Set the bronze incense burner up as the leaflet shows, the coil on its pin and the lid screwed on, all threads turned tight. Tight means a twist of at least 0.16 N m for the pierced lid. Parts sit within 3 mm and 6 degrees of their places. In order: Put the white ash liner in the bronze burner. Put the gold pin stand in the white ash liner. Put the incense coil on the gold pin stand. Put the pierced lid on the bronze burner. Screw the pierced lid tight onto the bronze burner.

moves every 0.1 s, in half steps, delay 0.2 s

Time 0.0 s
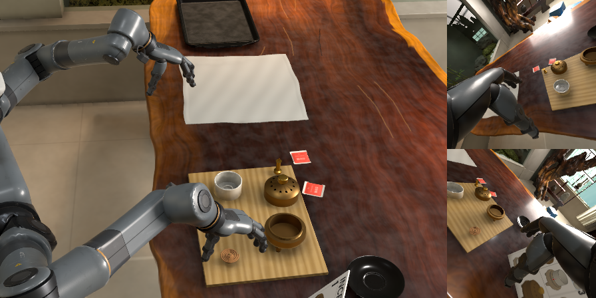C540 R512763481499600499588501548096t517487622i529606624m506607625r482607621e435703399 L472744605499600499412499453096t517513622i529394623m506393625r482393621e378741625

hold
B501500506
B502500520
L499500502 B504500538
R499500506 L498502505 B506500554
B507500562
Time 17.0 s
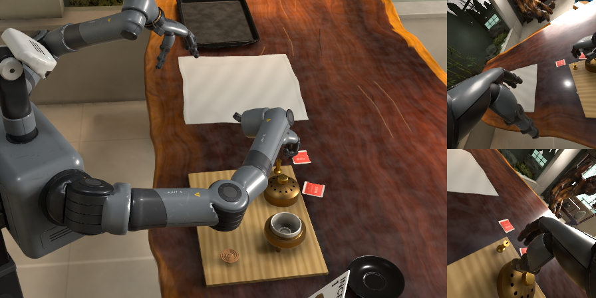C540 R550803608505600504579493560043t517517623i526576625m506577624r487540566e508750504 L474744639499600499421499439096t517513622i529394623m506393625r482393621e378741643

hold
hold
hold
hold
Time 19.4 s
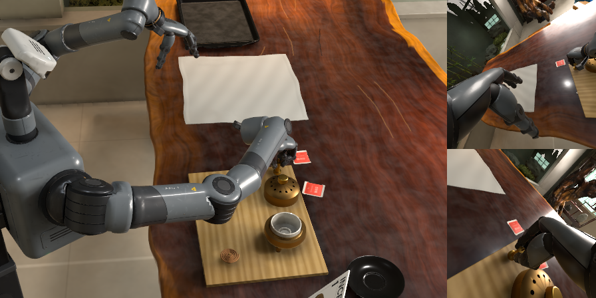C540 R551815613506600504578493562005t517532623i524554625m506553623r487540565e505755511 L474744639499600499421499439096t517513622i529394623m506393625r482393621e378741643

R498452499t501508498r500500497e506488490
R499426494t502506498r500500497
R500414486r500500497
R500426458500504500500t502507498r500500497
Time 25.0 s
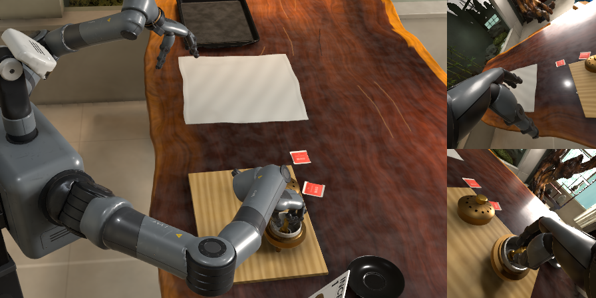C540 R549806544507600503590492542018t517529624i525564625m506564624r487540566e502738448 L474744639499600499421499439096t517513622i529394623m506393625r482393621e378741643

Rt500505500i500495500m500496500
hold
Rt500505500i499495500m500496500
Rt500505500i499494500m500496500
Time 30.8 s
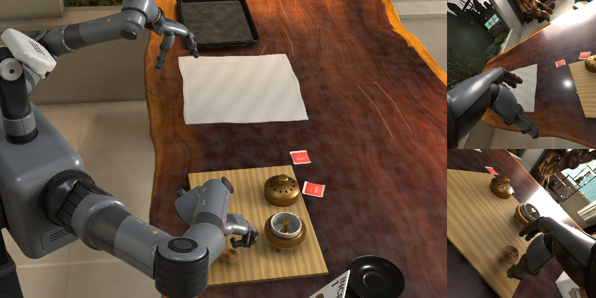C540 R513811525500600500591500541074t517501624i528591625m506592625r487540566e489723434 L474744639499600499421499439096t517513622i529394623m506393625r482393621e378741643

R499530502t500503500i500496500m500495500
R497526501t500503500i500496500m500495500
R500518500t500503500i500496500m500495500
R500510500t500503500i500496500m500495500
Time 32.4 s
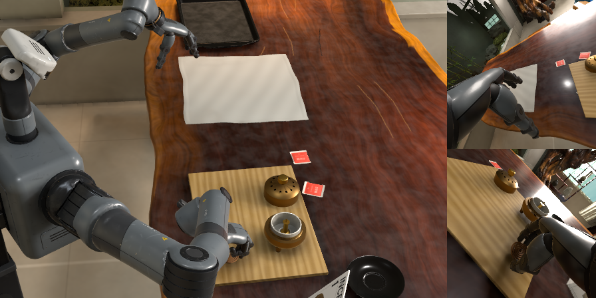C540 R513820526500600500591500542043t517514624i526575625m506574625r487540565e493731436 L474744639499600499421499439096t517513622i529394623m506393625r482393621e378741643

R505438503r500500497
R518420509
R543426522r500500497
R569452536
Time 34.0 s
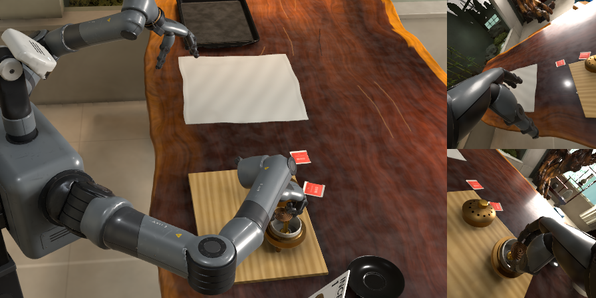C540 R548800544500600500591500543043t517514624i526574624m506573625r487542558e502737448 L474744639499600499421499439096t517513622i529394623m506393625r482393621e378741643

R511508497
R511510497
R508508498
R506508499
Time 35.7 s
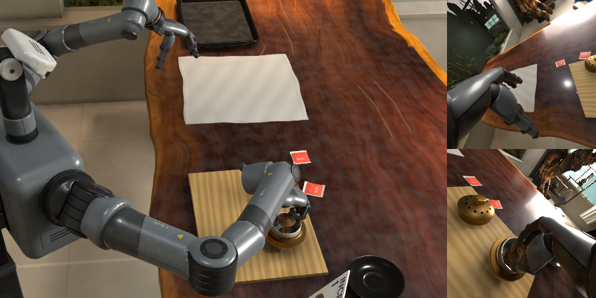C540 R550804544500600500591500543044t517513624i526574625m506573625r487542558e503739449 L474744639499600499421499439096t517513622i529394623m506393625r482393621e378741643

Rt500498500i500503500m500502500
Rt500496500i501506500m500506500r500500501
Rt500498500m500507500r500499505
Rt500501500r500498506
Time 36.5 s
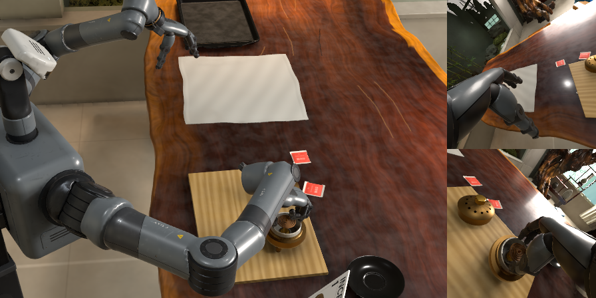C540 R550804544500600500591500543054t517511624i527582625m506582625r487540564e503739449 L474744639499600499421499439096t517513622i529394623m506393625r482393621e378741643

Rr500500501 Lt500501500i500498500
Lt500507497i501492496m500495498r500498499
Lt500515492i502486492m500487492r499492495
Lt500520488i502481487m500484489r499488492
Lt500516489i502481485m500485489r498480486
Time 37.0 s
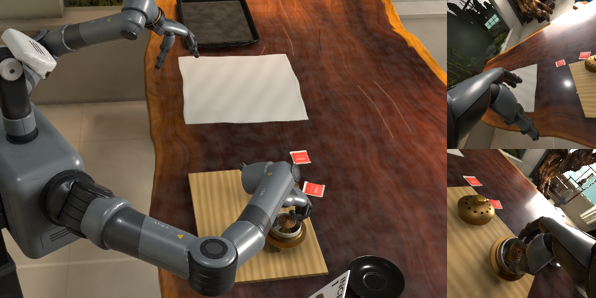C540 R550804544500600500591500543054t517511624i527582625m506582625r487540567e503739449 L474744639499600499421499439096t517520619i530389621m506388622r482390620e378741643

Lt500510492m500491493r498485489
Lt500505495m500492493r499491492
Lr500496496
hold
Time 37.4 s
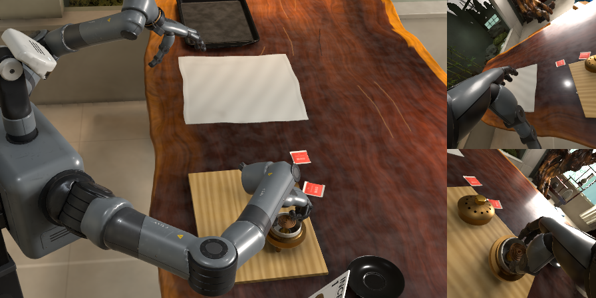C540 R550804544500600500591500543054t517511624i527582625m506582625r487540567e503739449 L474744639499600499421499439096t517536608i532371608m506373611r480372607e378741643

R500490500t500502500i500499500m500499500 L505506492497500498500t500495503i499506505m500506505r501506506
R499470502t500506500i500497500m500497499r500500498 L517518477492500495500t500492508i499511509m500510509r501510509
R500466523500496500500t500502500i500499500m500499500r500499500 L531532462486500489500i500501501m500500501r501505505
R502484558500492500500t500505500i500497500m500497500r500500499 L542546451480500483500t500490505i500506503m500503501r501505503
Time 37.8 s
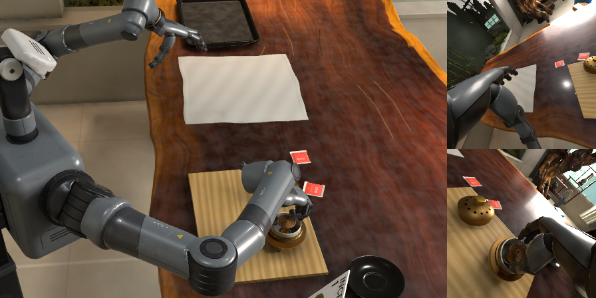C540 R550802544500600500591500542053t517512624i527581625m506582625r487540567e503739449 L475745637500600497421499439096t517535608i531373609m506373610r480373608e378742643

R504500585500488500500t500499500i500501500m500499500r500500501 L549554444477500481500t500499502i500503503m500504503
R503506594498486499500i500501500 L551556440476500482500t500497502i500502501m500502501
R502504595500486500500i500501500m500501500 L551556437474500481500t500491505i500505502m500503501
R500502594500486500500 L550556435475500480500t500501499i500501501m500502502
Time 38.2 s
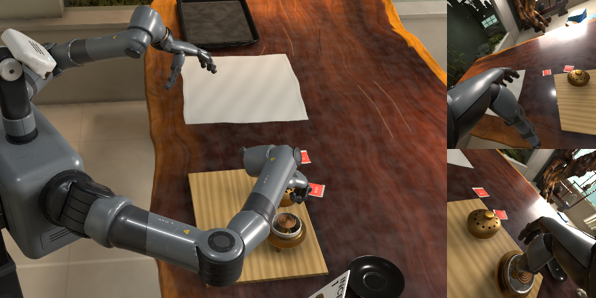C540 R551799561500600500587500550048t517515624i527580625m506579625r487540566e508744462 L487756624514597480421499439096t517525617i531380614m506378615r481380613e383753641

R500502590500486500500 L550556435475500480500i500501502r500500501
R501504585501488498500 L549558436475500480500t500505497i500499500
R500504571501490498500 L551558437475500480500
R500502549501492498500 L551558437475500480500
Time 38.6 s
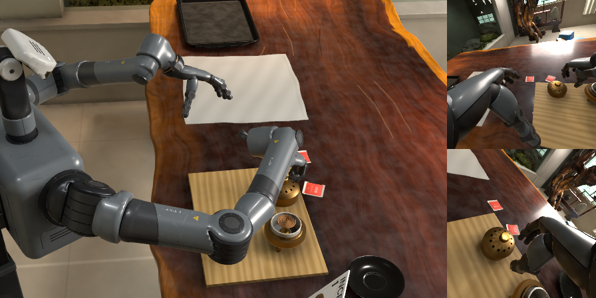C540 R551800581499600499581501559049t517514624i527580625m506580625r487540567e511748480 L499769609528588462421499439096t517525616i531381616m506380617r481380613e386766636

R502500527 L549556436475500480500e511556464
L547552440477500481500
L541544450482500484500
R500500500 L529534464486500489500
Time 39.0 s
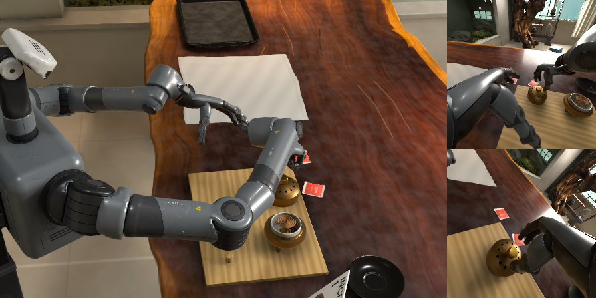C540 R551800588500600500579500562049t517514624i527580625m506580625r487540567e511749486 L510780595540575447421499439096t517525616i531381615m506380617r481380614e390779628

L515520479491500492500
L504508493
hold
hold
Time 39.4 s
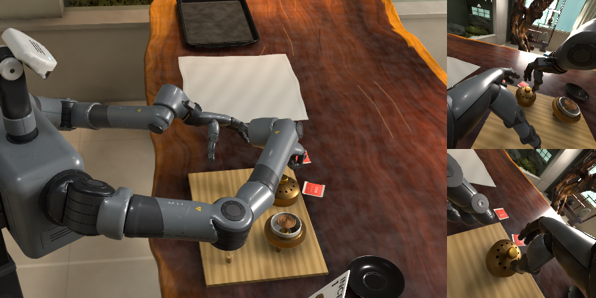C540 R551800588500600500579500562049t517514624i527580625m506580625r487540567e511749486 L515785589544568442420500439096t517525616i531381615m506380617r481380614e391784624

hold
R500510500t500505500i500495500m500495500
R499520502
R499526502t500505500i500495500m500495500
R499528502t500504500i500495500m500495500
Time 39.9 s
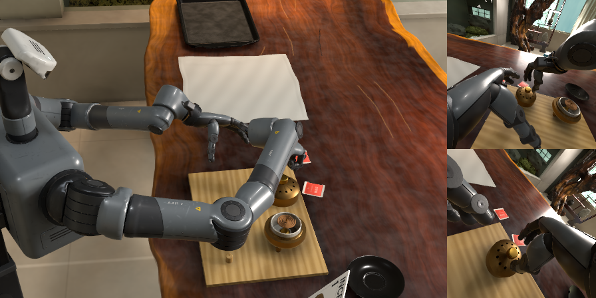C540 R551802588500600500579500562045t517516624i526578625m506578625r487540567e511750487 L515785589545568442421500439096t517525616i531381615m506380617r481380614e391784624

R499526502t500504500i500495500m500495500
R500520500t500504500i500495500m500495500
R500514500t500504500i500495500m500495500
R500508500t500504500i500495500m500495500
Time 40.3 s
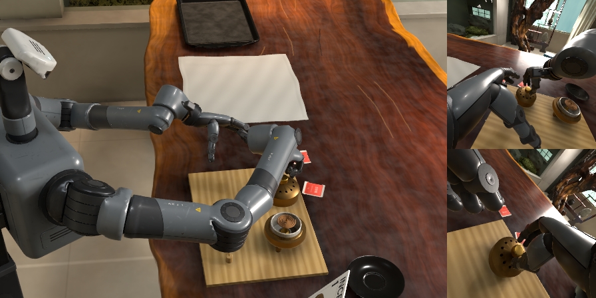C540 R551808589500600500579500562034t517521624i526571625m506571625r487540567e510752487 L515785589545568442421500439096t517525616i531381615m506380617r481380614e391784624

Rt500504500i500495500m500495500
Rt500505500i500499500m500495500
R498500499t500505500i500501500m500499500
Rt500501499i500498499m500499499
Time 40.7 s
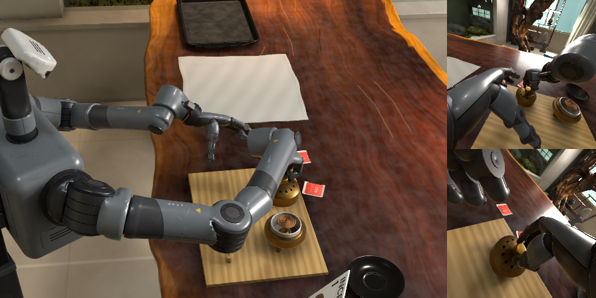C540 R551809589500600500579500562024t517526624i525567625m506566625r487540567e510752487 L515785589545568442421500439096t517525616i531381615m506380617r481380614e391784624

Rt501510497i499492498m500494497r500500499
Rt502519494i499487497m500488496r500500497
Rt502526491i499485496m500486495
Rm500487495r500500497
R498500499i499486496r500500497
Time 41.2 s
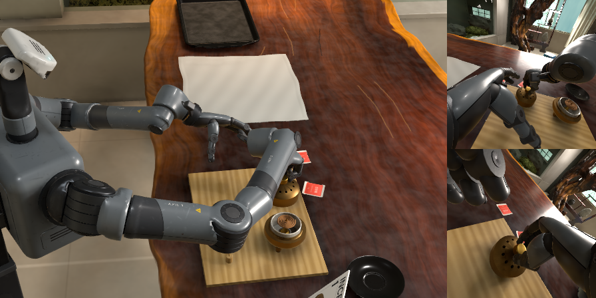C540 R551809589500600500579500562020t517528623i525565625m506564624r487540564e510752487 L515785590544568442421500439096t517525616i531381615m506380617r481380614e391784624

Rt503525491r500500497
R498496499r500500497
R498478499
R500454500i499485495r500501497
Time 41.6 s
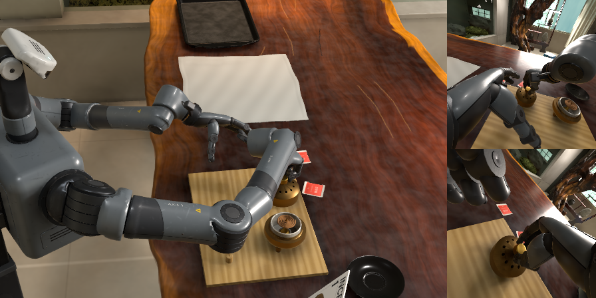C540 R551809589500600500579500562019t517529623i525566625m506564624r487540561e510752487 L515785589544568442421500439096t517525616i531381615m506380617r481380614e391784624

R500424496
R499406487 L498498499
R497416460500504500500r500501499
R496438431500510500500 L500500496
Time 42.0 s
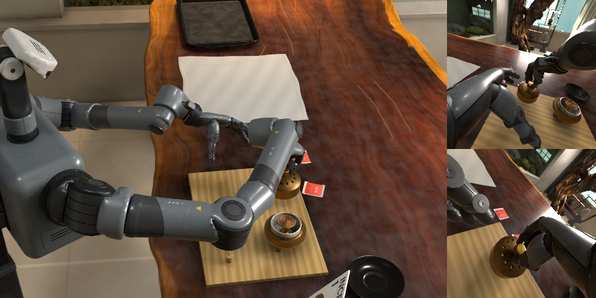C540 R551795587500600500579500561019t517529623i525565625m506564625r487541558e511746485 L515785590544568442421500439096t517525616i531381615m506380617r481380614e391784624

R497462411500514500500 L513510480
R497472404500514500500 L529522461
R497480399499514502500 L542534444
R498480402499514502500 L551542433
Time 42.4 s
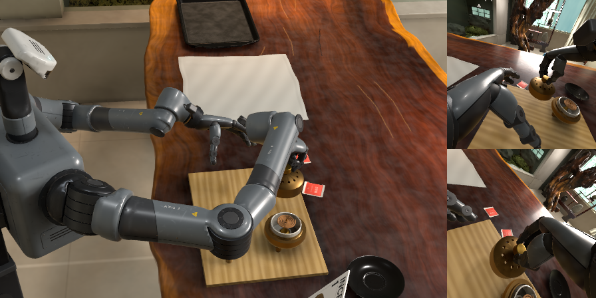C540 R550786569501600500584499554019t517529623i525565625m506564624r487542557e510740469 L518788585544568442420500439096t517525616i531381615m506380617r481380614e394785621

R496480408499514502500 L555546426e555514449
R495482417500512500500 L558546423e555508445
R497490437500510500500 L555546423e554504444
R497496460 L554546425e554490456
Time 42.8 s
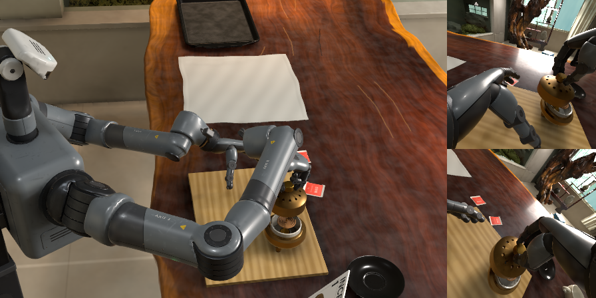C540 R550782549501600500589499545019t517529623i525565625m506564624r487542557e504733452 L531798570544568442420500440096t517525616i531381615m506380617r481380614e406788610

R499498483499502502500 L547544440e545490462
L537538455e534498457
L529536461e525502457
R498496499 L525536464e524502458
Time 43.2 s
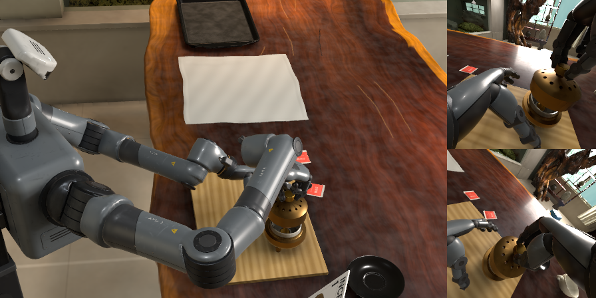C540 R550782544500600500590500543019t517529623i525565625m506564624r487542557e501731448 L541807556544568442420500440096t517525616i531381615m506380617r481380614e416787601

L522532469e519500462
Rt504525491r500501499 L518526476e515500469
L508514486
hold
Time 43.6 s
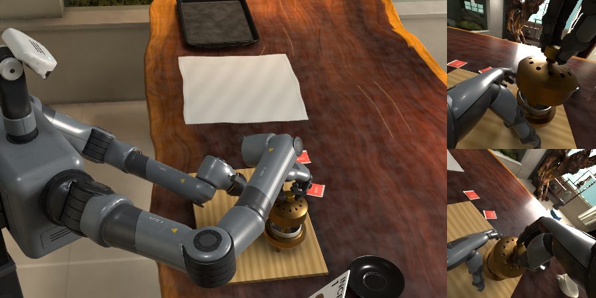C540 R550782544500600500590500543019t517529623i525565625m506564624r486542557e501731448 L547814549544568442420500440096t517525616i531381615m506380617r481380614e421787593

hold
R497496501
hold
hold
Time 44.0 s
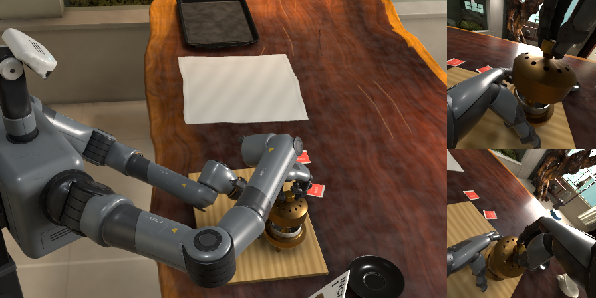C540 R550782544500600500590500543019t517528623i525565625m506564624r486543556e501731448 L547815548544568442421500439096t517525616i531381615m506380617r481380614e421787592

R497496501 L499498502
hold
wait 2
R500516500 L503504495t500496501i500504503m500506503r501506504
R503534499 L505510492
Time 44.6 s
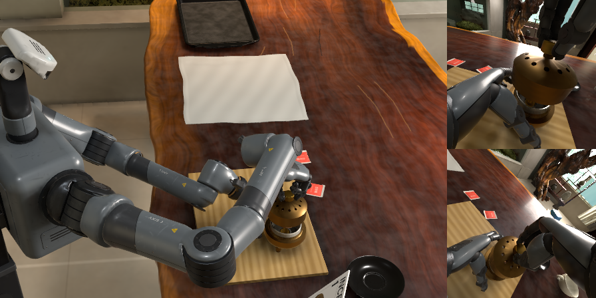C540 R549782544500600500590500543019t517528623i525565625m506564624r486543556e501731448 L547815549544568442421500439096t517525616i531381615m506380617r481380614e421787592

R503544499 L504508490t500496501i500504503m500505503r501507504
R500542500 L503506495t500496502i499505503m500504503r501506503
R497532501 Lt500496502i499505503m500504503r501506503
R497520501 Lt500496502i499505503m500504503r501505503
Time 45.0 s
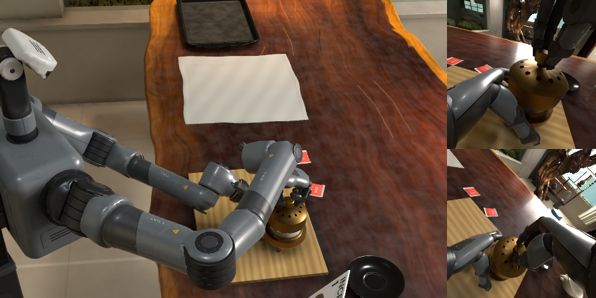C540 R550789544500600500590500543019t517528623i525565625m506564624r486543556e502733448 L548816547544568442421500439096t517521617i530385618m506386620r481386617e422787591

Lt500497502i500504503m500505503r500505502
R498500499 Lt500498502i500499500m500505502r500505501
Lt500497502i500500499m500506501r500505500
Lt500500499i500502500m500505500r500504500
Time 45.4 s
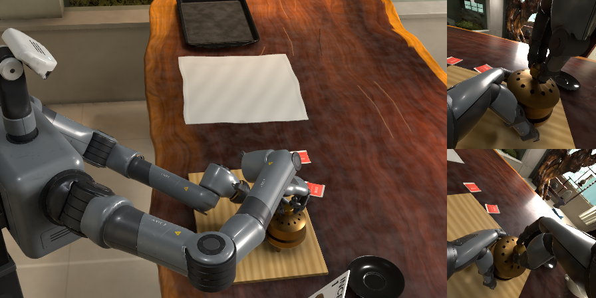C540 R550795544500600500590500543019t517528623i525565625m506563624r486543556e502735448 L548817547544568442421500439096t517517620i530388621m506391624r482394621e422787590

R497498501500504500500 Lm500505500r500504500
R497498501500526500500 Lt500486504i499512505m500502500r500502500
R497498501500552500500 Lt500476506i499517506m500505501
R497500501500576500500 Lt500467507i499521507m500508502
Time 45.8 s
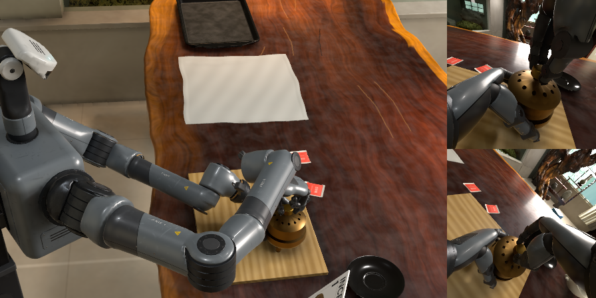C540 R550795544500600500592500539019t516528623i525565625m506564624r486543556e503735449 L548817548545568442421500439096t517517619i530388621m506396624r483399621e422787590

R498500499499592502500t508525491i499487496m500486494 Lt501468506m500508501
R498500499499600502500 Li499519506
R497500501499602502500 Li499518505
R496502500499602502500e521512591
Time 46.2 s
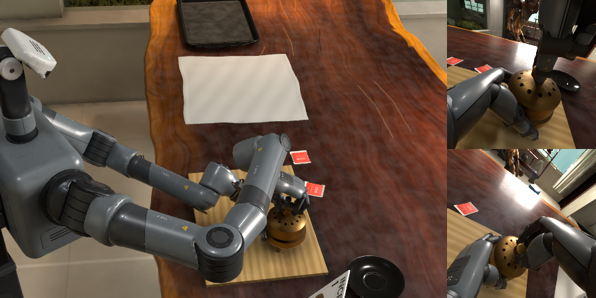C540 R550794544500600500598500482019t513529623i525564624m506565625r486543556e509740463 L548816547544568442421500439096t515515621i529390622m506397625r483400621e422786590

R494502501499602502500t511525492e517482591
R494504501497602501500e512462590
R497504501499602502500i499485495e506462584 Lt504471505m500510501
R497502501499602502500e498462579 Le500500496
